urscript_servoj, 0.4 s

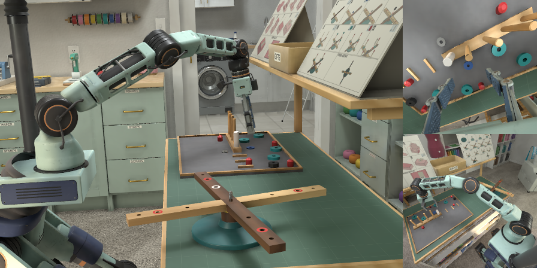R joints -19 59 38 47 -41 76 60, 635 353 836, 17 -3 -99, 21 98 1, 82. Torso joints 200. Base. Camera 336 -1324 1204, 7 97 -22, 100 -8 -4
servoj([-0.3247, 1.0356, 0.6630, 0.8217, -0.7131, 1.3264, 1.0389])
rq_move(103)
set_torso([0.200])
set_base([0.000, 0.000, 0.0000])

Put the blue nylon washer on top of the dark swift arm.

servoj([-0.3203, 1.0504, 0.6519, 0.8526, -0.7162, 1.2844, 1.0518])
rq_move(167)
set_base([0.000, 0.000, -0.0002])
